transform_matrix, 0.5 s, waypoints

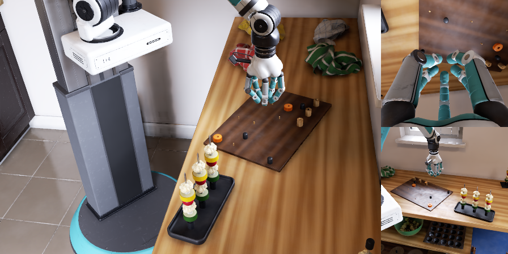R 572 256 1004, 0 0 -100, 43 90 0, 25, tips 0 -21 147, 20 -7 146, 12 17 147, -12 16 147, -19 -6 147. Base. Camera 1431 -606 1797, -67 45 -59, 61 79 -8
matrix: -0.904 0.428 0.000 0.572 0.428 0.904 -0.003 0.256 -0.001 -0.002 -1.000 1.004; gripper: 0.025; thumb: 0.000 -0.021 0.147; index: 0.020 -0.007 0.146; middle: 0.012 0.017 0.147; ring: -0.012 0.016 0.147; little: -0.019 -0.006 0.147
base: 0.000 0.000 0.000

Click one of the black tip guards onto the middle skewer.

matrix: -0.851 0.525 -0.002 0.537 0.525 0.851 0.000 0.440 0.002 -0.001 -1.000 0.924; gripper: 0.024; thumb: 0.000 -0.021 0.146; index: 0.020 -0.007 0.147; middle: 0.012 0.016 0.147; ring: -0.012 0.017 0.147; little: -0.020 -0.007 0.147
